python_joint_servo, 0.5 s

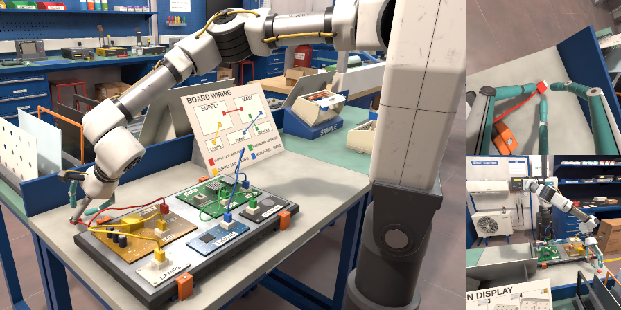R joints 87 4 -123 66 -131 54 -20, 732 14 889, 67 -11 -74, 22 -91 34, 29, tips 0 -21 199, 18 11 199, -18 11 199. Torso joints 482. Base. Camera 36 580 1377, 39 -84 -37, -90 -43 2
arm.servo_j([1.510, 0.064, -2.143, 1.152, -2.279, 0.947, -0.356])
arm.gripper.move(0.029)
arm.move_thumb(0.000, -0.021, 0.199)
arm.move_index(0.018, 0.011, 0.199)
arm.move_middle(-0.018, 0.011, 0.199)
torso.move(0.482)
base.move(0.000, 0.000, 0.000)

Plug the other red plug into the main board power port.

arm.servo_j([1.463, 0.050, -2.138, 1.047, -2.279, 0.884, -0.400])
